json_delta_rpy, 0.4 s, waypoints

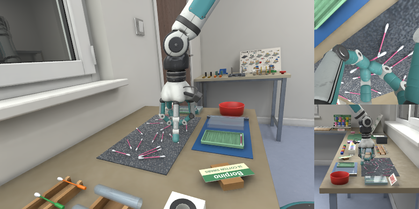R 550 227 37, 7 -2 -100, 99 14 7, 0, tips 0 -6 134, 111 -36 131, 6 6 135, -7 6 134, -110 -35 132. Base. Camera 300 669 246, 57 -78 -25, -82 -57 -11

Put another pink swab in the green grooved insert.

{"arm": {"position": {"x": -121.0, "y": -15.4, "z": -2.1}, "rotation": {"roll": -1.8, "pitch": -3.7, "yaw": 0.8}, "thumb": {"thumb_x": 0.0, "thumb_y": 2.0, "thumb_z": -1.3}, "index": {"index_x": 0.7, "index_y": -0.2, "index_z": -0.7}, "middle": {"middle_x": -3.0, "middle_y": -2.1, "middle_z": -1.9}, "ring": {"ring_x": 2.5, "ring_y": -0.5, "ring_z": -1.7}, "little": {"little_x": 0.1, "little_y": 0.1, "little_z": 0.1}}}
